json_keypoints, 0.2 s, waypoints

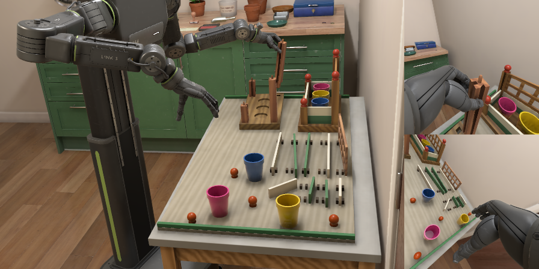R 481 -279 373, 0 0 -100, 77 64 0, 81, tips 13 -10 103, 18 89 104, 3 90 105, -11 90 102, -24 88 86. L 336 643 280, 68 5 -73, -5 -99 -12, 20, tips 15 -20 106, 17 -53 106, 3 -52 106, -8 -34 55, -18 -33 50. Base. Camera 1195 -1332 910, -50 75 -43, 85 51 -10
{"right": {"points": [481.1, -279.3, 492.8, 442.5, -311.2, 372.7, 519.6, -246.6, 372.9], "thumb": [12.5, -10.4, 103.3], "index": [17.7, 89.0, 104.3], "middle": [3.3, 89.6, 105.3], "ring": [-10.5, 89.9, 102.2], "little": [-23.7, 87.9, 85.8]}, "left": {"points": [254.2, 636.4, 367.5, 334.7, 622.9, 277.3, 336.7, 662.9, 282.1], "thumb": [15.1, -19.7, 105.7], "index": [17.0, -53.3, 106.2], "middle": [3.0, -51.9, 106.2], "ring": [-8.1, -33.7, 55.1], "little": [-18.1, -32.7, 50.0]}, "base": [0.0, 0.0, 0.000]}

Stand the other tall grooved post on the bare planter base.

{"right": {"points": [481.0, -279.3, 492.8, 442.4, -311.2, 372.7, 519.5, -246.5, 372.9]}, "left": {"points": [226.8, 648.6, 342.9, 315.5, 658.0, 261.6, 311.9, 683.2, 264.6], "thumb": [15.5, -42.8, 99.5], "index": [16.7, -39.9, 101.6], "middle": [3.8, -40.8, 101.0], "ring": [-8.2, -33.8, 55.0], "little": [-17.9, -32.7, 50.1]}}
